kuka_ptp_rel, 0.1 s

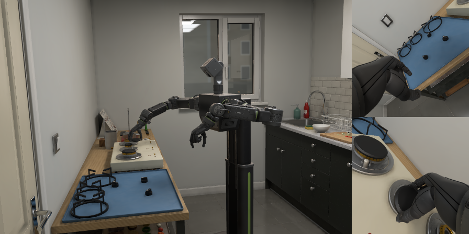R joints 84 82 -98 106 63 -45 38, 512 -408 153, 0 1 -100, 100 -4 0, 69, tips 12 -1 105, 18 81 107, 3 81 106, -10 78 102, -23 79 90. L joints 117 100 -108 121 86 -63 9, 421 399 260, 0 0 -100, -97 25 0, 26, tips 13 -13 104, 12 -66 105, 5 -37 63, -8 -34 56, -18 -33 50. Torso joints 827. Base. Camera 1103 1694 609, -40 -91 -14, -91 40 -3

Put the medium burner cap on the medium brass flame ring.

R: PTP_REL {A1 -0.45, A2 0.61, A3 0.47, A4 -3.36, A5 2.58, A6 1.01, A7 -3.80}
R: GRIP(54.6)
L: GRIP(25.8)
